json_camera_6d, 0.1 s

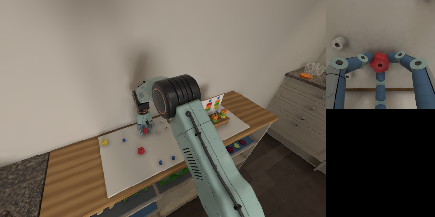R -110 133 835, 0 78 63, -100 -4 5, 29, tips 0 -24 146, 19 11 146, -19 11 146. Base. Head -27 39. Camera 662, 0 -77 -63
{"arm": {"position": [-0.110, 0.133, 0.835], "rotation": [-0.063, 0.628, -0.775, -0.998, -0.039, 0.050], "gripper": 0.029, "thumb": [0.000, -0.024, 0.146], "index": [0.019, 0.011, 0.146], "middle": [-0.019, 0.011, 0.146]}, "base": [0.000, 0.000, 0.000], "head": [-0.472, 0.688]}

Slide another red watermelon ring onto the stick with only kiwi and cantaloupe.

{"arm": {"position": [-0.094, 0.116, 0.814], "rotation": [-0.063, 0.628, -0.775, -0.998, -0.039, 0.050], "gripper": 0.014, "thumb": [0.000, -0.019, 0.144], "index": [0.011, 0.007, 0.143], "middle": [-0.012, 0.007, 0.143]}, "base": [0.000, 0.000, 0.000], "head": [-0.471, 0.688]}
